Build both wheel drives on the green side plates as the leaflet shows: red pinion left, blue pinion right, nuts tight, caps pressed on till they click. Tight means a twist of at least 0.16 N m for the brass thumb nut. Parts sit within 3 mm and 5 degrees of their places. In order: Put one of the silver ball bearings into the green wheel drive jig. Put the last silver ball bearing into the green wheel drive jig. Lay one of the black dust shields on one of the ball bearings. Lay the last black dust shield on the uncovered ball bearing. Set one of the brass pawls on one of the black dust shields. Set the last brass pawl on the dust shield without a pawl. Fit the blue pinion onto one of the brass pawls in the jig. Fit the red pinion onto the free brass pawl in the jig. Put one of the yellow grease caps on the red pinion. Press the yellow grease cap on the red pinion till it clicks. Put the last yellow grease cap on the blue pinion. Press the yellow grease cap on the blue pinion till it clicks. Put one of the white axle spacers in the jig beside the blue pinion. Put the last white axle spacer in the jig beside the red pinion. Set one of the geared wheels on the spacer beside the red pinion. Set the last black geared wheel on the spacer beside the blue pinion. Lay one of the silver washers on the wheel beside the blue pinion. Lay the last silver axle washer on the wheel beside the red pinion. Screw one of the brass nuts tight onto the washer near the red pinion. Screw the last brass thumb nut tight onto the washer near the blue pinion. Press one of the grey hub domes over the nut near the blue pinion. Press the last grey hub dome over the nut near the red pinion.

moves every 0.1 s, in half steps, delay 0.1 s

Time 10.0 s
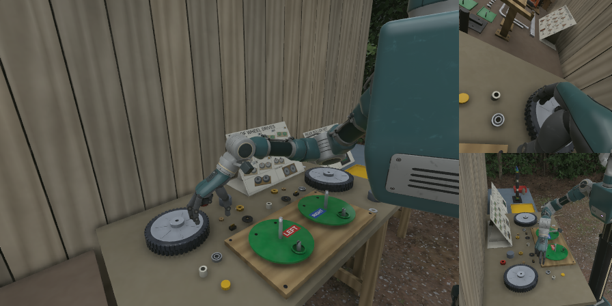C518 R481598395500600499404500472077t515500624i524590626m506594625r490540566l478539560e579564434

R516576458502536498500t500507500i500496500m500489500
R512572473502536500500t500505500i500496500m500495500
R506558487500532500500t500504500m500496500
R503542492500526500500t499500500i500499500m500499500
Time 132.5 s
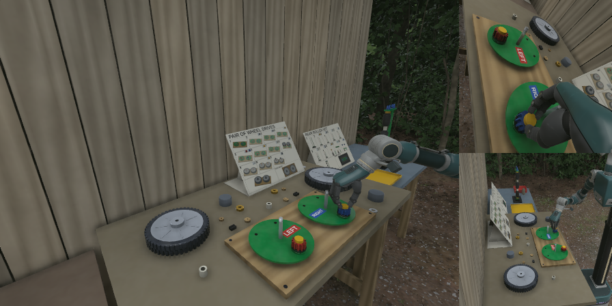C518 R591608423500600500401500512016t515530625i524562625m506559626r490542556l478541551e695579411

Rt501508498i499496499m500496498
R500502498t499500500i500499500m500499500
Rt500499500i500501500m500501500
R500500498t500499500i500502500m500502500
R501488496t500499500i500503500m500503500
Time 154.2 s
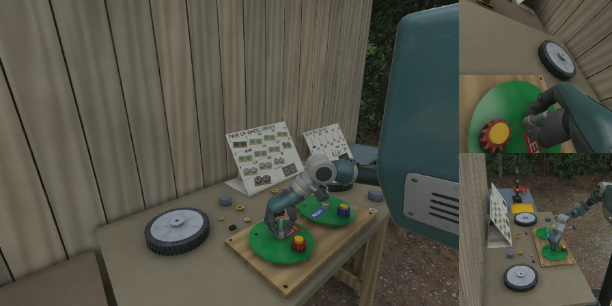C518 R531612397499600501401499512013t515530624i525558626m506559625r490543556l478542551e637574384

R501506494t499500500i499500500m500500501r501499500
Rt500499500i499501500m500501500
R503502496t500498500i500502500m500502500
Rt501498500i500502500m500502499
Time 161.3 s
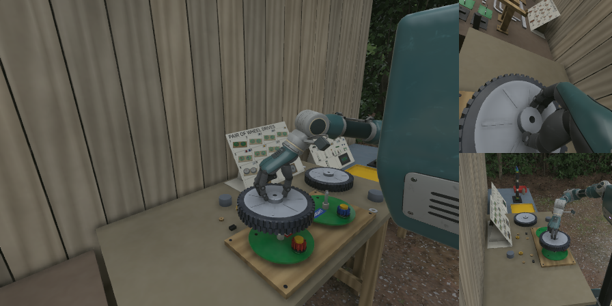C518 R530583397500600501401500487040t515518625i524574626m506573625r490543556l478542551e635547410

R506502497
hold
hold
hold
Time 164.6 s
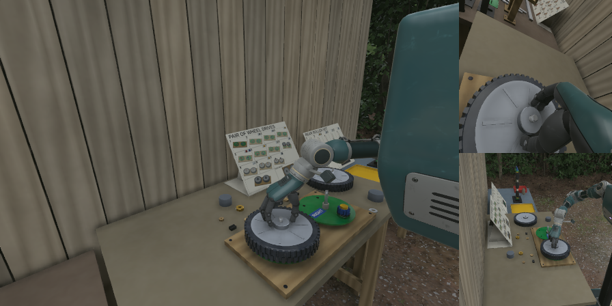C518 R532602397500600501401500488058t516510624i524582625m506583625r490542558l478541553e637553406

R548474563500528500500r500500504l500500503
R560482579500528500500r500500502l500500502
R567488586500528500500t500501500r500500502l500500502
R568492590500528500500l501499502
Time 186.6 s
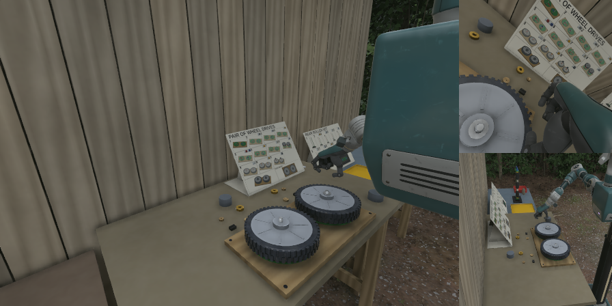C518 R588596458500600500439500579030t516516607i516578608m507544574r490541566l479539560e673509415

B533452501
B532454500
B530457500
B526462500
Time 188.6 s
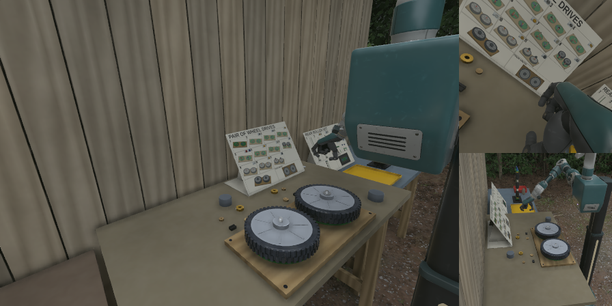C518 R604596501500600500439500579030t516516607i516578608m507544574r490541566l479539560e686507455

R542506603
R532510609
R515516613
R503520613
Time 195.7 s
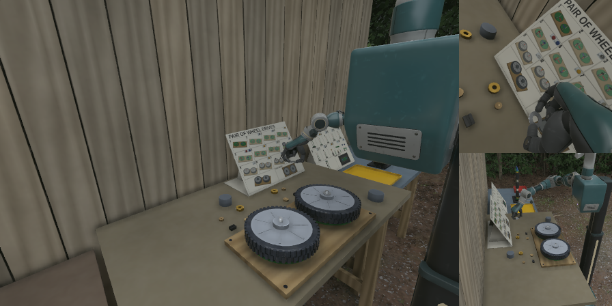C518 R567600501500600500407500537013t518527607i518565608m507545562r490543556l478542551e667539465

R499496490502500500500 B469531500
B460539500
B455545500
B453546500
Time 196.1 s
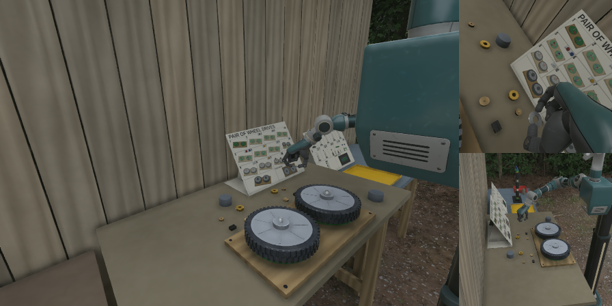C518 R564599479500600500407500537013t518527607i518565608m507545562r490543556l478542551e665539445

B455544500
B460539500
B468532500
B478522500
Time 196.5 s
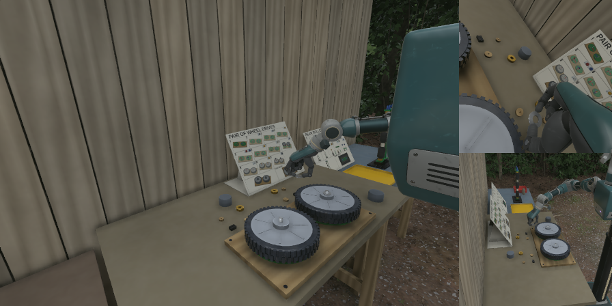C518 R562599458500600501407500537013t518527607i518565608m507545562r490543556l478542551e662539426

B489511500
hold
R499502504
hold
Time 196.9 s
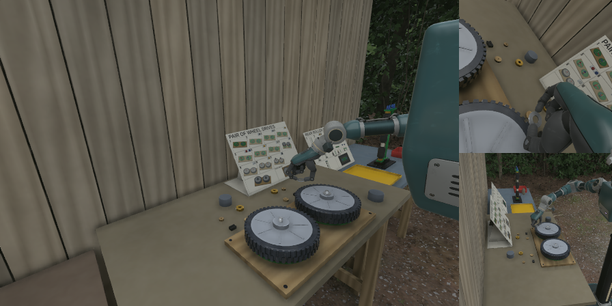C518 R561599453500600500407500537013t518527607i518565608m507545562r490543556l478542551e661539417

hold
hold
hold
hold
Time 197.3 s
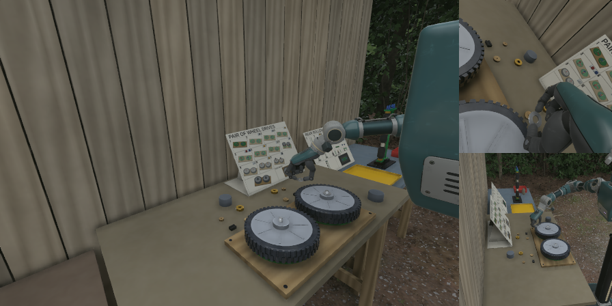C518 R561599453500600500407500537013t518527607i518565608m507545562r490543556l478542551e661539418

hold
hold
hold
R491496481500494500500
R481492461500488500500
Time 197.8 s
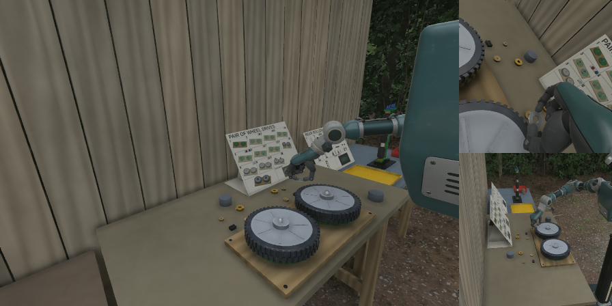C518 R561599452500600500407500536013t518527607i518565608m507545562r490543556l478542551e661540418

R465490433500480500500
R455490415500478500500
R447490400500476500500
R445492398500476500500
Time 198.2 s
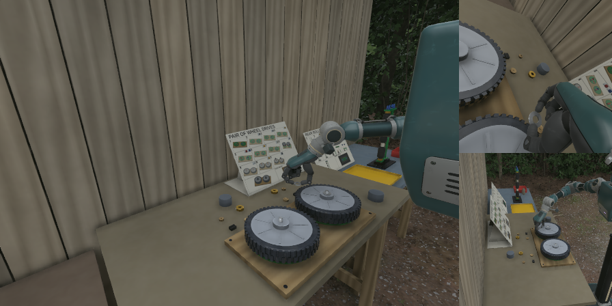C518 R554598440500600500403500524013t518527607i518565608m507545562r490543556l478542551e659542418

R444494393500476500500
R444496395500476500500
R444496395500476500500t498502498
R446498396500476500500
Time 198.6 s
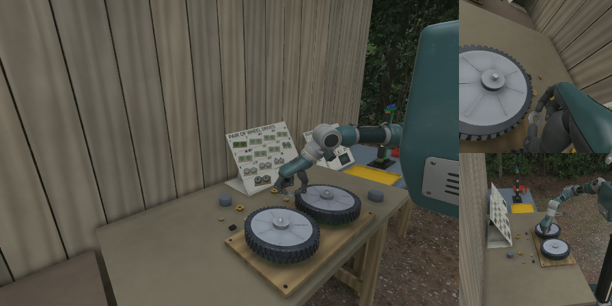C518 R543597419500600501400500508013t518527607i518565608m507545562r490543556l478542551e651549419

R447502398500476500500
R450508406500476500500
R461514428500478500500
R476514452500484500500
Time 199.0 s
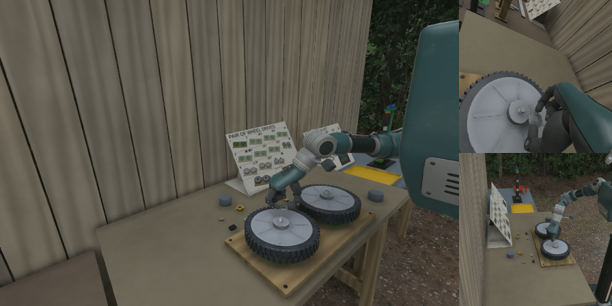C518 R533598400500600501400500491013t517527607i518565608m507545562r490543556l478542551e639558419

R491510477500490500500
R497504490
hold
hold
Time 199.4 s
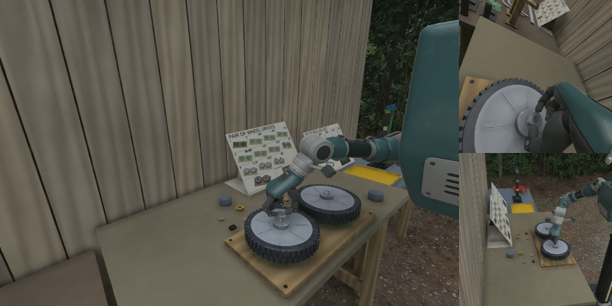C518 R531599396500600501401500485013t517527607i518565608m507545562r490543556l478542551e635561418

hold
hold
hold
R500500500
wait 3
R501506496
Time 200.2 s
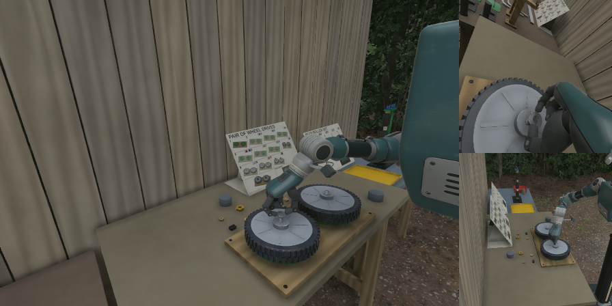C518 R531600397500600501401500485013t517527607i518565608m507545562r490543556l478542551e635561418

R501510494
R501514494
R501510496
R500510498
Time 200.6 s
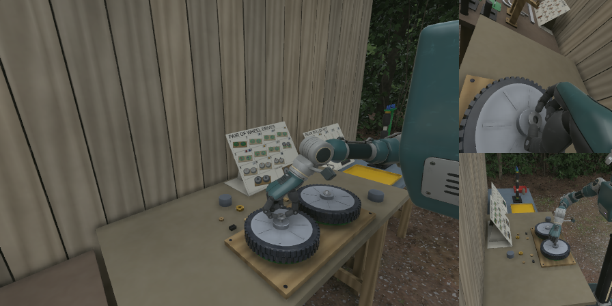C518 R531602396500600501401500485013t517527607i518565608m507545562r490543556l478542551e635562418

R500510498
hold
hold
hold
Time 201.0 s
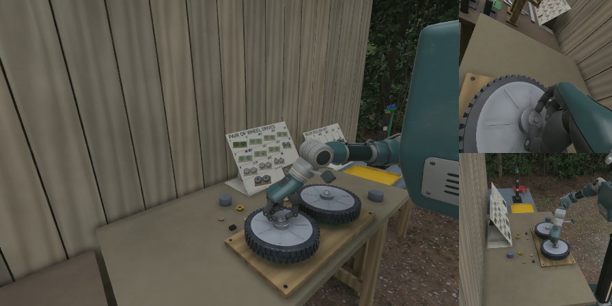C518 R531603396500600501401500485013t517527607i518565608m507545562r490543556l478542551e635562417

R500502498
R500504498
R500508498
R499506496
R499504496
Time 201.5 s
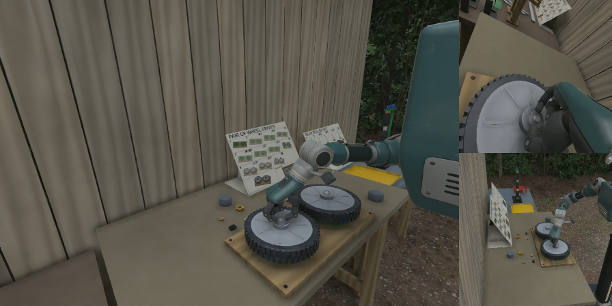C518 R531604396500600501401500485013t517527607i518565608m507545562r490543556l478542551e636562417

hold
hold
Rt500503498
hold
R500500498t500501499i500497498
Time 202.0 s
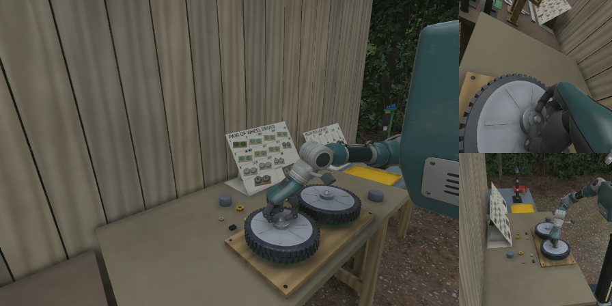C518 R531605396500600501401500485013t517527607i518565608m507545562r490543556l478542551e636562417

R500504498t499500500i500499500
Rt500499500i500501500
Rt499498500i500502500
Rt500497500i500503500
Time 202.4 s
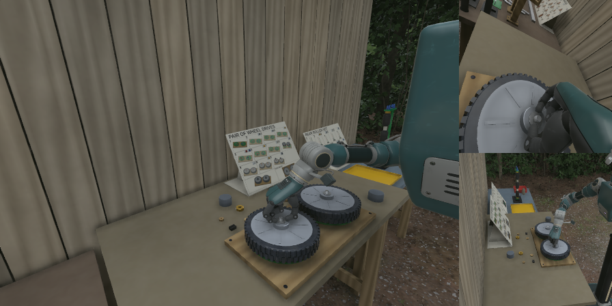C518 R531605396500600501401500485013t517526607i518565608m507545562r490543556l478542551e636563417

Rt500496500i500504500
R501494496t500496500i499507500m500499504r500498504l500499503
R499480496i499507500m500499506r500499503
R498470498m500500507r500498507l501498506
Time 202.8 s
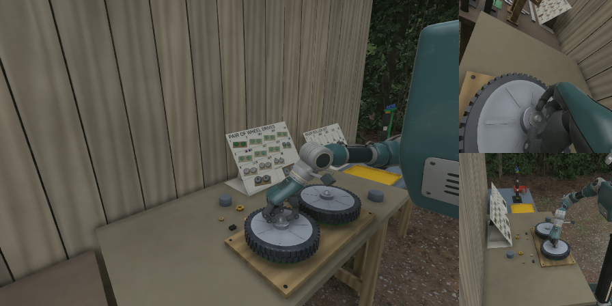C518 R531605396500600501401500485019t516522607i518569608m507545563r490543556l478542551e636563417

R498468498i499501500m500500506r500499504l500499503
R500476498i500499500m500500506r500500504l500500503
Rr500500502l500500502
Rr500500502
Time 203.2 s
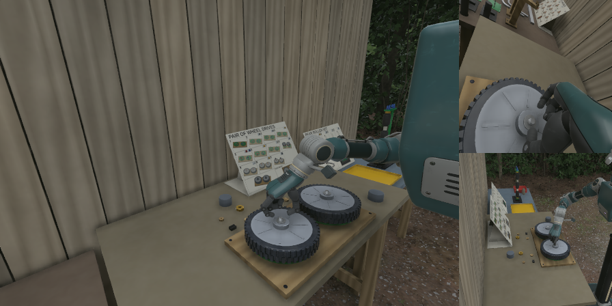C518 R531599396500600501401500485022t516521607i517573608m507544573r490541563l478540557e635561418

hold
Rr500500502l501500501
hold
Rt501499503i500503505m499500504
Rt501490512i501514514m499503522r500499500
Rt501478517i501526517m498525543r500499500
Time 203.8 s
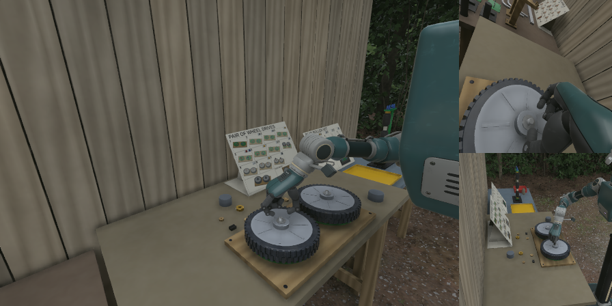C518 R531599396500600501401500485023t516521607i517573609m506544575r490541566l479540559e635561418

Rt501471513i504528510m500549545l500499501
Rt501476505i505515503m499558529r500500501
Rt498487499i506507499m502538509
Rm501520500
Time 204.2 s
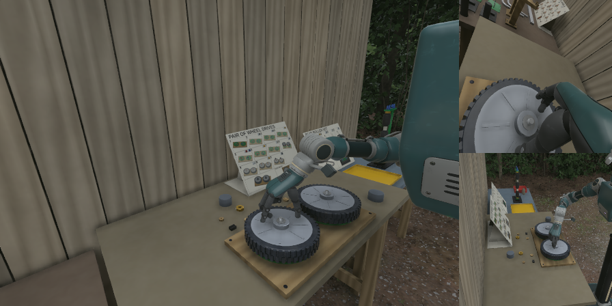C518 R531599396500600501401500485087t518492624i520604625m505586625r490540566l479539559e635561418

hold
Rt499499500
hold
R498496498t499508501i500497500m500496500
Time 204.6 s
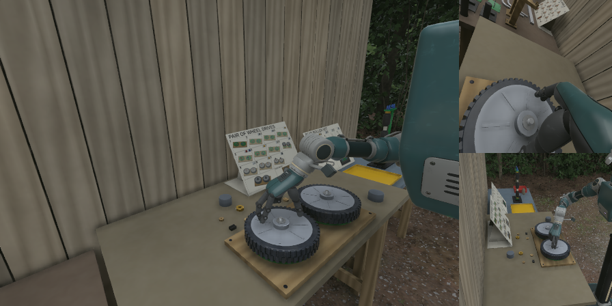C518 R531599396500600501401500485096t516487623i524604625m506606625r490540566l479539560e635561418

R495488505t500512501i500491500m500491500
R487478518t500514501i500489500m500487500
R473480547t500511501i500492499m500487500
R462486572i500491499m500487500e473478523
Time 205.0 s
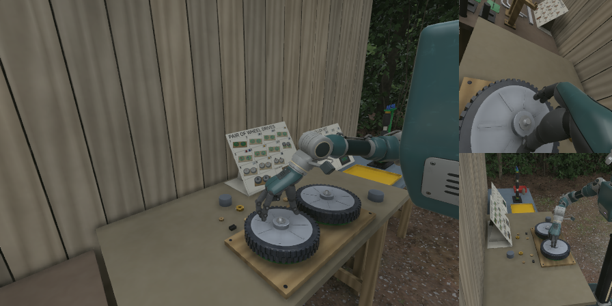C518 R530596399500600501401500485080t515499624i523594626m506595625r490540566l479539560e633559420

R452494588t500502499i500488500m500488500e465478523
R449502594t500501498i500488500m501490500
R447510596t500506499i500494500m501495500
R449514596t500510499i500497500m500497500
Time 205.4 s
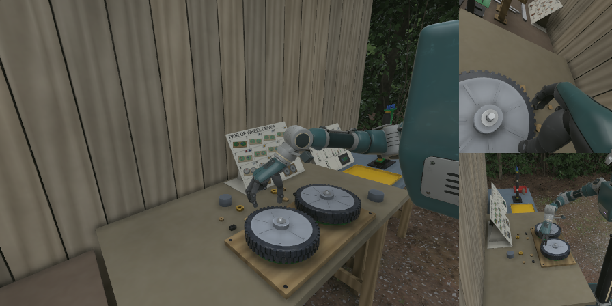C518 R522596414500600501401500485063t515504625i523582625m506582625r490540566l479539560e627556424

R449520594t500502500i500498500m500498500r500500499
R451526592t500505500i500495500m500495500r500500497l500501498
R451536590i501500500m500499500r499500500l500501500
R454546587t500505500i500499500m500499500
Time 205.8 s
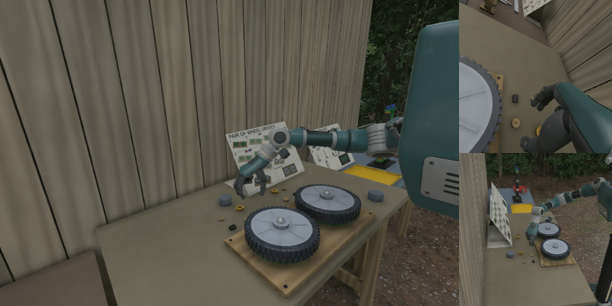C518 R510600436500600500401500484051t515511624i523577625m506578625r490541565l479539559e612556425

R459558575t500502500i500502500m500502500l500500501
R468566560
R479558535
R492546517502502500500
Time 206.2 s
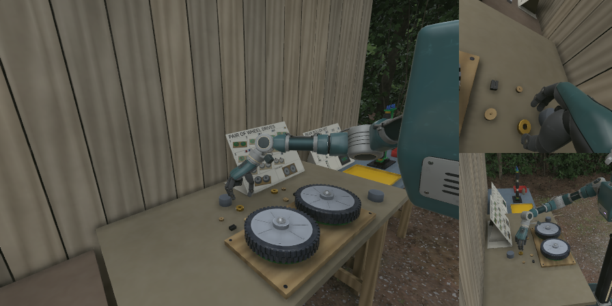C518 R502612451500600500401500484049t515515624i524579625m506579625r490540566l478540560e599557423

R500524502
R500510498
hold
hold
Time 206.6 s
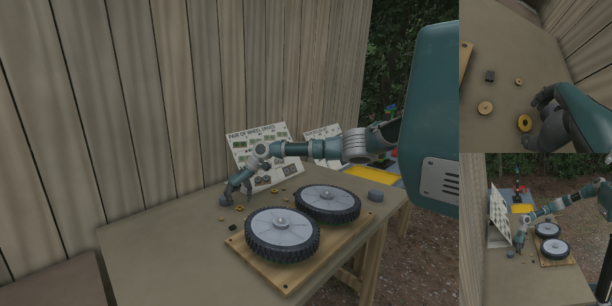C518 R501616452500600500401500485049t515515624i524579625m506579625r490540566l478540560e598558422

hold
R500514498t500505500i500495500m500495500
R502528498
R503536496t500505500i500495500
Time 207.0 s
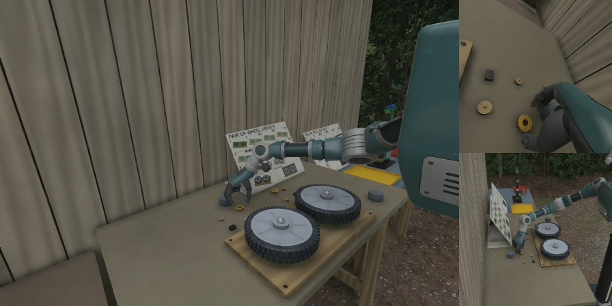C518 R501618452500600500401500485045t515516625i524577625m506577625r490540566l478540560e598558422

R501530496t500504500i500495500m500495500
R501520496t500504500i500495500m500495500
R500510498t500504500i500496500
Rt500504500i500495500m500495500
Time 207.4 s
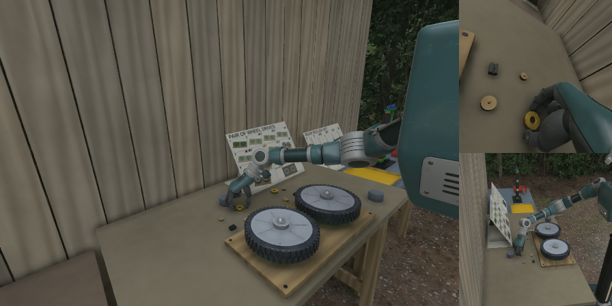C518 R501624452500600500401500485034t515522625i524570625m506571625r490540566l478540560e596560420

Rt499505500i500495500m500495500
Rt499505500
Rt499501500i500499500m500495500
Rt500505498i500498499m500499499
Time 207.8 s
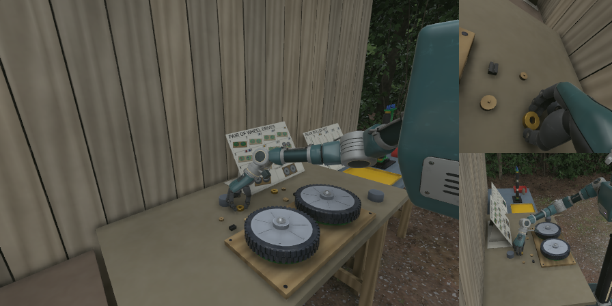C518 R501624452500600500401500485028t515523625i524567626m506566626r490540566l478540560e596560420

Rt501512497i499495499m500496498r500500497l501500498
Rt501519495i499492498m500494497
R501496496500498500500m499493497l501500497
R501480494500492500500i499491498m499492498r500500497
R501456492500484500500l501500498
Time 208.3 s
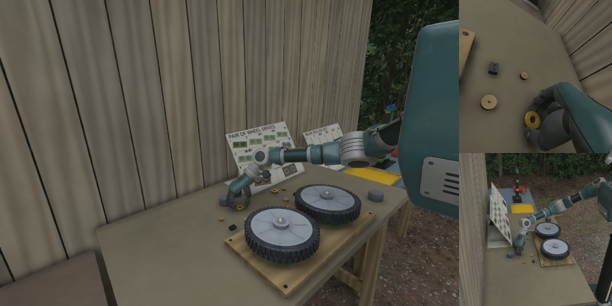C518 R501624452500600500401500484025t515526624i524566625m506566625r490540563l479540557e596560420

R509428479500476502500r500500497l501500498
R520412460500472500500m500492497r500500497l500500498e535474527
R530410440500470500500
R539418423500470500500r500501497l500500498
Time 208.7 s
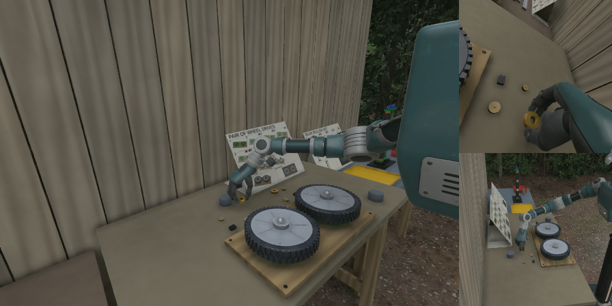C518 R504610447500600501405500468025t515526624i524566626m506566625r490540560l479540555e600557423

R545434409498468500500
R547446404498468500500r500501498l501501498
R550456398498468500500
R553464396500468500500
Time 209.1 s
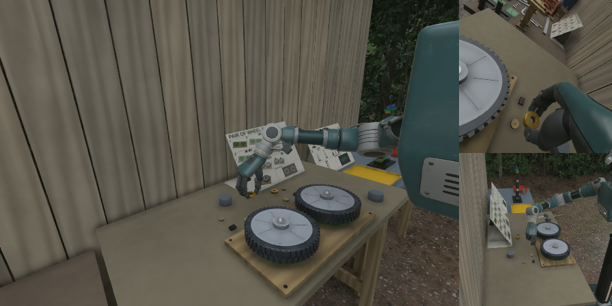C518 R513598430499600501414500448025t515526624i524566626m506566625r490541558l479540552e611555426

R555472392498468498500t502517496r500501499l500501499e544494502
R553480392498470498500
R553488396498470498500
R548496402498470500500r500501499
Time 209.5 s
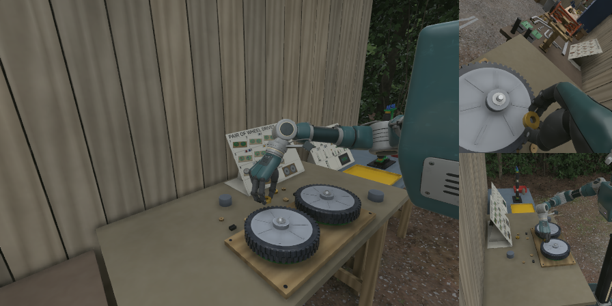C518 R526593407500600501429501430025t515526624i524566626m506566625r490542557l478541551e622554426

R539504425498472500500
R525512447498478500500
R512510473500486500500
hold
